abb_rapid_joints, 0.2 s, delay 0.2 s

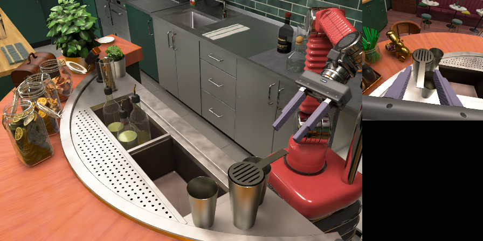R joints -59 -22 109 -47 58 -120, 389 293 244, 82 17 -54, 21 -98 0, 55. Camera 881 859 779, -29 -77 -56, -92 38 -6
MoveAbsJ [-59.4,-22.2,109.1,-47.1,57.6,-119.6], vmax, fine, tool0;
g_MoveTo 54.8;

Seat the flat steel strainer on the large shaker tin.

MoveAbsJ [-64.2,-23.6,104.4,-47.1,65.5,-120.5], vmax, fine, tool0;
